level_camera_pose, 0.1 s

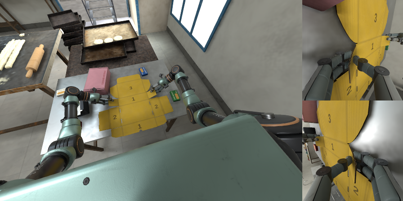R 13 644 461, -71 67 -21, 61 74 27, 0, tips 0 -7 145, 12 7 146, -12 6 146. L -293 645 373, 72 67 20, 66 -74 9, 0, tips 0 7 144, 12 -7 147, -12 -6 146. Base. Camera 676, 0 86 50, 100 0 0
R503661365429567479561574527000t500500500i500500500m500500500 L427661343572567520566426509000t500500500i500500500m500500500 B500500500

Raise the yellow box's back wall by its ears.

Rt500520489i500482491m500485492 L427661343572567520567426509000t500481489i500517491m500515493
